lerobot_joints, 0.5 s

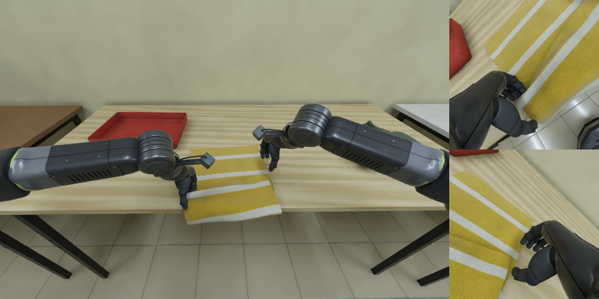R joints 98 42 -81 101 62 -72 54, 590 -143 88, -1 5 -100, 99 14 0, 47, tips 15 16 125, 21 78 126, 4 79 126, -13 79 122, -27 81 109. L joints 105 40 -96 111 74 -75 70, 487 108 34, -27 -3 -96, -96 10 27, 54, tips 15 -12 125, 21 -82 125, 4 -82 126, -13 -81 122, -28 -83 109. Torso joints 178. Base. Head 0 29. Camera 173 0 470, 78 0 -62, 0 -100 0
{"right_j1.pos": 98.1, "right_j2.pos": 42.1, "right_j3.pos": -81.4, "right_j4.pos": 101.0, "right_j5.pos": 62.4, "right_j6.pos": -72.4, "right_j7.pos": 54.3, "right_grip.pos": 49, "right_thumb_x.pos": 14.6, "right_thumb_y.pos": 16.1, "right_thumb_z.pos": 124.6, "right_index_x.pos": 20.9, "right_index_y.pos": 78.1, "right_index_z.pos": 125.8, "right_middle_x.pos": 3.8, "right_middle_y.pos": 78.6, "right_middle_z.pos": 125.6, "right_ring_x.pos": -12.8, "right_ring_y.pos": 78.6, "right_ring_z.pos": 121.6, "right_little_x.pos": -27.4, "right_little_y.pos": 80.7, "right_little_z.pos": 109.5, "left_j1.pos": 105.3, "left_j2.pos": 39.8, "left_j3.pos": -96.3, "left_j4.pos": 111.4, "left_j5.pos": 73.7, "left_j6.pos": -74.9, "left_j7.pos": 70.0, "left_grip.pos": 57, "left_thumb_x.pos": 15.0, "left_thumb_y.pos": -12.3, "left_thumb_z.pos": 124.7, "left_index_x.pos": 20.7, "left_index_y.pos": -81.6, "left_index_z.pos": 125.1, "left_middle_x.pos": 4.0, "left_middle_y.pos": -81.6, "left_middle_z.pos": 125.6, "left_ring_x.pos": -12.7, "left_ring_y.pos": -81.3, "left_ring_z.pos": 122.0, "left_little_x.pos": -27.6, "left_little_y.pos": -83.0, "left_little_z.pos": 109.3, "t1.pos": 177.6, "forward.pos": 0.0, "left.pos": 0.0, "turn_left.pos": 0.0, "pan.pos": -0.1, "tilt.pos": 28.7}

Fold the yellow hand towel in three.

{"right_j1.pos": 98.1, "right_j2.pos": 42.1, "right_j3.pos": -81.4, "right_j4.pos": 101.0, "right_j5.pos": 62.4, "right_j6.pos": -72.4, "right_j7.pos": 54.3, "right_grip.pos": 50, "right_thumb_x.pos": 14.8, "right_thumb_y.pos": 16.1, "right_thumb_z.pos": 124.6, "right_index_x.pos": 20.9, "right_index_y.pos": 78.3, "right_index_z.pos": 125.9, "right_middle_x.pos": 3.9, "right_middle_y.pos": 78.3, "right_middle_z.pos": 125.6, "right_ring_x.pos": -12.7, "right_ring_y.pos": 78.5, "right_ring_z.pos": 121.6, "right_little_x.pos": -27.9, "right_little_y.pos": 80.5, "right_little_z.pos": 109.4, "left_j1.pos": 104.2, "left_j2.pos": 40.3, "left_j3.pos": -97.0, "left_j4.pos": 112.9, "left_j5.pos": 65.4, "left_j6.pos": -72.2, "left_j7.pos": 73.3, "left_grip.pos": 53, "left_thumb_x.pos": 15.1, "left_thumb_y.pos": -14.0, "left_thumb_z.pos": 124.2, "left_index_x.pos": 21.7, "left_index_y.pos": -79.7, "left_index_z.pos": 125.1, "left_middle_x.pos": 4.0, "left_middle_y.pos": -80.1, "left_middle_z.pos": 125.1, "left_ring_x.pos": -12.7, "left_ring_y.pos": -79.9, "left_ring_z.pos": 122.0, "left_little_x.pos": -27.6, "left_little_y.pos": -82.0, "left_little_z.pos": 109.3, "t1.pos": 177.6, "forward.pos": -0.1, "left.pos": 0.0, "turn_left.pos": 0.0, "pan.pos": -0.1, "tilt.pos": 28.6}
